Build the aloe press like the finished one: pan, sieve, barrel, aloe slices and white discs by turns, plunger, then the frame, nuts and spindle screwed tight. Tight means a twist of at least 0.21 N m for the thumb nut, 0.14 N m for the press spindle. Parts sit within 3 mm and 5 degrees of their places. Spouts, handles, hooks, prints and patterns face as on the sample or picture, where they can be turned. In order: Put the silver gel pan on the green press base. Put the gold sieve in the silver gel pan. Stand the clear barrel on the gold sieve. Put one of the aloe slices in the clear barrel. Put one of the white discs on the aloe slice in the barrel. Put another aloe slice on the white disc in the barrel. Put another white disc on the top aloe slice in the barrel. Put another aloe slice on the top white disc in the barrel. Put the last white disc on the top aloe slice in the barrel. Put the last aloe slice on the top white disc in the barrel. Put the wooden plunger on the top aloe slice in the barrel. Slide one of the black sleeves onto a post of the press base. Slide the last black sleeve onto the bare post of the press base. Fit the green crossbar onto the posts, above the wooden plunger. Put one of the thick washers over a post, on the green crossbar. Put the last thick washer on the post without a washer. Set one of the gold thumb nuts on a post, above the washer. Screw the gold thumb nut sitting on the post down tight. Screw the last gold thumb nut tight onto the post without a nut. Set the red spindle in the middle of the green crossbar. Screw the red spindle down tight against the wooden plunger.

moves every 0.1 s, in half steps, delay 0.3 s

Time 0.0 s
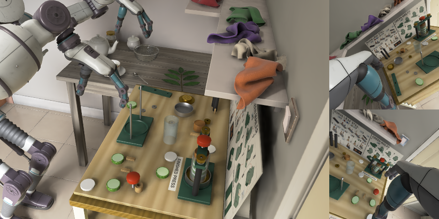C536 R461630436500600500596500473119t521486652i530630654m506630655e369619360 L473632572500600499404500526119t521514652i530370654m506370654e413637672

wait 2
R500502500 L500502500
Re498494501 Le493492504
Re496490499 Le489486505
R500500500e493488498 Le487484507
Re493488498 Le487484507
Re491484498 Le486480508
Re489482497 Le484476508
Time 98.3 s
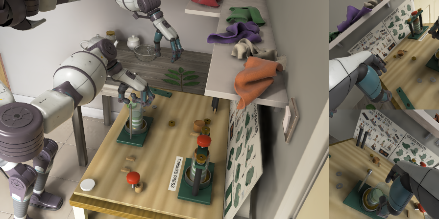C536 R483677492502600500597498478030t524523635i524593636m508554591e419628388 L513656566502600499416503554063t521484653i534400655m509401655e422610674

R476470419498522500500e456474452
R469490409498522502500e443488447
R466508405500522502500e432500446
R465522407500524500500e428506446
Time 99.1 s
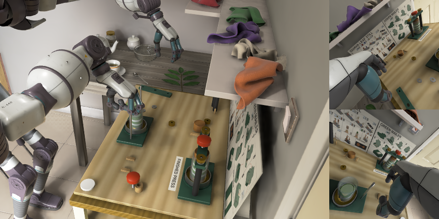C536 R474668464502600501588498452030t524523635i524593636m508554593e401622372 L513656566502600499416503554063t521484653i534400655m509401655e422610674

R460552423498522500500e431508468
R459556427500522502500e432506472
R459558429500524502500e435508476
R460562431498524500500e438510479
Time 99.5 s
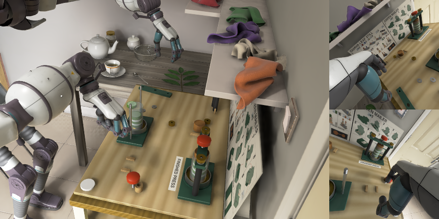C536 R465677445502600499577498437030t524523635i524593636m508554593e385626363 L513656566502600499416503554063t521484653i534400655m509401655e422610674

R459564435498522500500e441512485
R459562444498522500500e450510487
R462558451500520500500
R473544463500512500500
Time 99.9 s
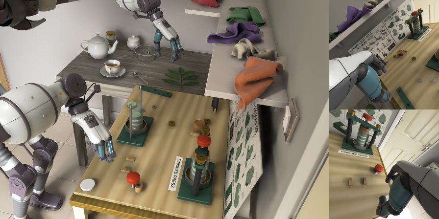C536 R456690429502600499565498424030t524523635i524593636m508554593e370627358 L513656566502600499416503554063t521484653i534400655m509401655e422610674

R483530477498506500500
R492516490
hold
hold
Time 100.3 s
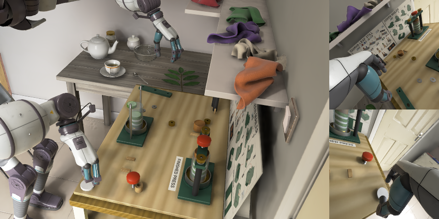C536 R448702419501600499554499416030t524523635i524593636m508554593e360629355 L513656566502600499416503554063t521484653i534400655m509401655e422610674

R500498500
hold
hold
R502516500502500500500
R502532502
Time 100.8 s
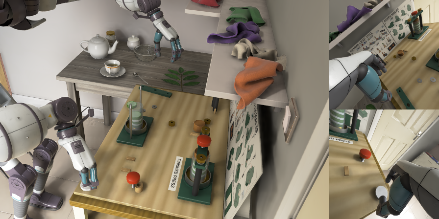C536 R447704417501600498553498415030t524523635i524593636m508554593e359629355 L513656566502600499416503554063t521484653i534400655m509401655e422610674

R502534500
R500524500
R500512500
hold
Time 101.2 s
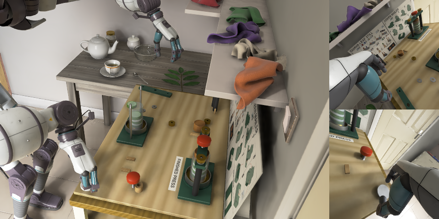C536 R448708417501600499553499415030t524523635i524593636m508554593e359631355 L513656566502600499416503554063t521484653i534400655m509401655e422610674

hold
Rt500502499i500499499
Rt500505499i501495499
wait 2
Rt500500499
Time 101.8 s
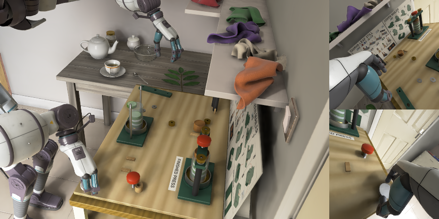C536 R448711417501600499553498415030t524524634i524593636m508554593e359632356 L513656566502600499416503554063t521484653i534400655m509401655e422610674

Rt500503499i500496499m500500499
Rt501506498i501493498m500499496
Rt501509498i501491497
R500496500m500500496
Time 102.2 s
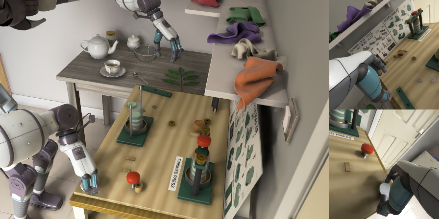C536 R448711417501600499553498415025t524526633i525589636m508554593e359632356 L513656566502600499416503554063t521484653i534400655m509401655e422610674

R503484503m500500496
R506470507500498500500m500500496e508486498
R508460519500494500500t500510497m500500496e514484499
R510452535500490500500e521488501
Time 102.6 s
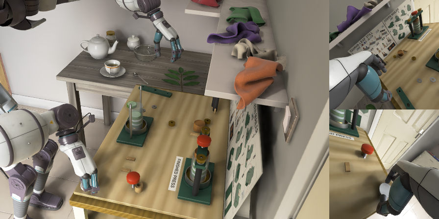C536 R448710417501600499553498415025t525526634i525589635m508554588e359632356 L513656566502600499416503554063t521484653i534400655m509401655e422610674

R512440555500484500500m500500496e534492507
R516430572500478500500e550492511
R520428580500476500500m500501497e559492515
R520428582500476502500e566490520
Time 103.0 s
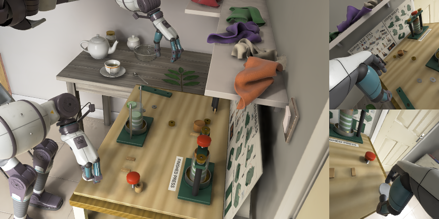C536 R450701423502600499558498419025t525527634i525589635m508554583e362630356 L513656566502600499416503554063t521484653i534400655m509401655e422610674

R521428583500476502500e573488525
R521432585500476500500m500501499e576488528
R523432585500476500500e579486533
R526434586500476500500e580482537
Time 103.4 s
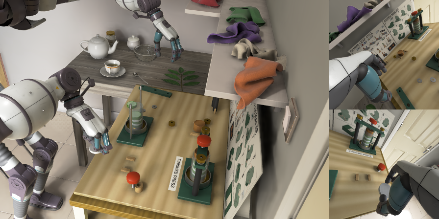C536 R454685440502600499572498430025t525527634i525589635m508555580e374628359 L513656566502600499416503554063t521484653i534400655m509401655e422610674

R528440588500476502500e583482543
R533444591502476502500e583482549
R540456594502478500500e585486557
R547468592500478500500e581488560
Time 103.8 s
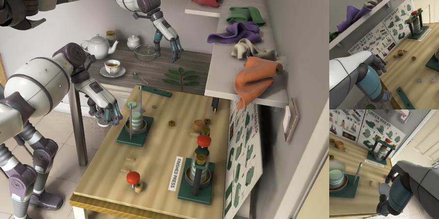C536 R459670459502600499583498445025t525527634i525589635m508556579e391625366 L513656566502600499416503554063t521484653i534400655m509401655e422610674

R552492587500476500500e568498556
R559514579502476500500e552508550
R560538564502478500500e538520541
R556554549502480498500e523526530
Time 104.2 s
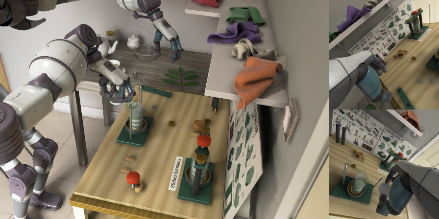C536 R467662477501600499591499458025t525527634i525589635m508556579e410621379 L513656566502600499416502554063t521484653i534400655m509401655e422610674

R544552531502484498500e510526516
R530538516502490498500e501518506
R513520505
hold
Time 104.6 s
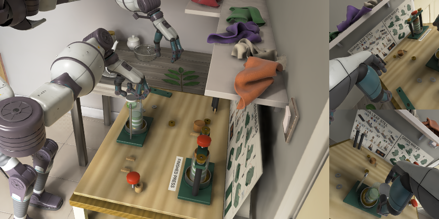C536 R480670492501600499597499475025t525527634i525589635m508556579e420624389 L513657566502600499416502554063t521484653i534400655m509401655e422610674

hold
R500502498502498500500
hold
R500506500
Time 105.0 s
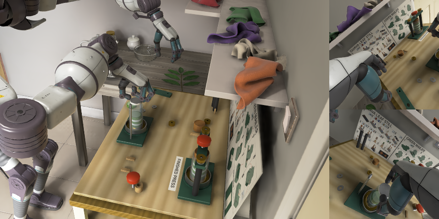C536 R483674494502600500597498478025t525527634i525589635m508556579e421626390 L513656566502600499416503554063t521484653i534400655m509401655e422610674

R500514500
R500520500
R500520500
R500514500
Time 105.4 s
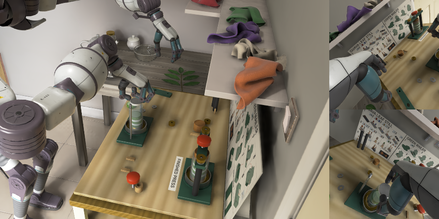C536 R483675494502600501598499479025t525527634i525589635m508556579e420627389 L513656566502600499416503554063t521484653i534400655m509401655e422610674

R500506500
hold
hold
Rt500505499i501495499
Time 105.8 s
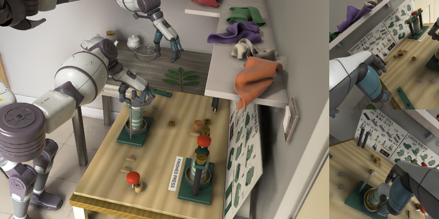C536 R483678494502600501598499479025t525527634i525589635m508556579e419629390 L513656566502600499416503554063t521484653i534400655m509401655e422610674

Rt500501500i500499500
Rt500499500i500501500
hold
Rt500498500i500502500
Rt500498500i500503500m500499506
Rm500498509
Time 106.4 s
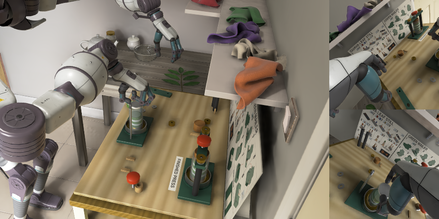C536 R483678494502600501598499479026t524526634i525589636m508556579e419629390 L513656566502600499416503554063t521484653i534400655m509401655e422610674

Rm500498509
R500494498i500500499m500500507
R499480494m500501505
R495464479500496500500
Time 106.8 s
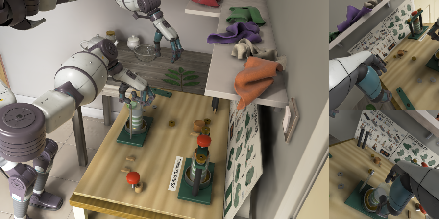C536 R483678494502600501598499479029t524524634i525592636m508554584e419629390 L513656566502600499416503554063t521484653i534400655m509401655e422610674

R490450457500492500500e468462458
R489446431500490500500m500500501e447456438
R488448412500488500500e428458428
R486460403500488500500e413468425
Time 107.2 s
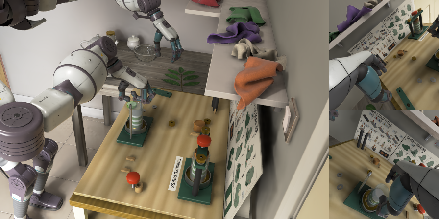C536 R483674492502600500598498480029t525524634i525592635m508554592e418627388 L514656566502600499416503554063t521484653i534400655m509401655e422610674

R490464400500488500500e406470429
R491476397500488502500e401472432
R495482395500488502500
R497486394500488500500
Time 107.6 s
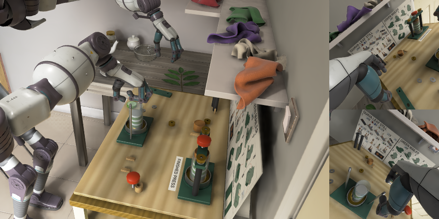C536 R480663474502600500599498488029t524524634i525592635m508554593e403618373 L513656566502600499416503554063t521484653i534400655m509401655e422610674

R499488394500488500500
R501492393500488500500e408482463
R503496393500488500500e413480468
R501498397502488500500
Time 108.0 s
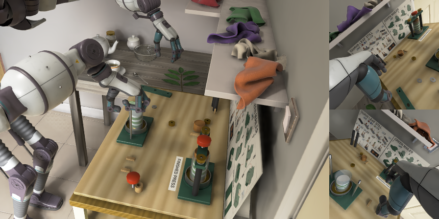C536 R479659452502600500600498498029t524524634i525592635m508554593e382614360 L513656566502600499416503554063t521484653i534400655m509401655e422610674

R503496403502490500500
R504494419500492498500
R503500442500494500500
R501500467500496500500
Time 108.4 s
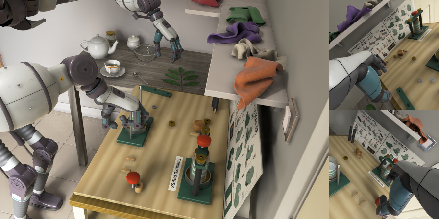C536 R479658429502600501600498507029t524524634i525592635m508554593e363610353 L513657566502600499416503554063t521484653i534400655m509401655e422610674

R501500487
hold
R500500502
hold
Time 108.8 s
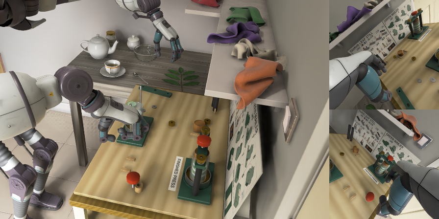C536 R479657415502600501599498512029t524524634i525592635m508554593e355610351 L513656566502600499416503554063t521484653i534400655m509401655e422610674

Lt500501500i499499500m500501499
Lt500507501i497491501m499513494
Lt500518501i494480501m498532477
Lt500523500i492480500m499539455
Lt501520498i493485498m500527451
